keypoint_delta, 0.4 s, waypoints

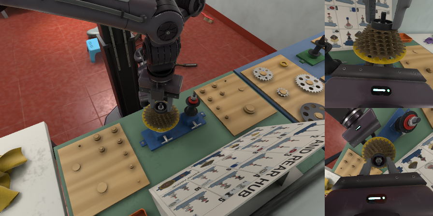R -3 467 366, 0 100 0, 97 0 -25, 43. L -4 554 368, 24 21 -95, -97 0 -25, 24. Base. Camera 653, 0 80 61, 100 0 0

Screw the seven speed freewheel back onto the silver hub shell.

R499501500540499533463499468 L500500500523499506478500494 B500500500
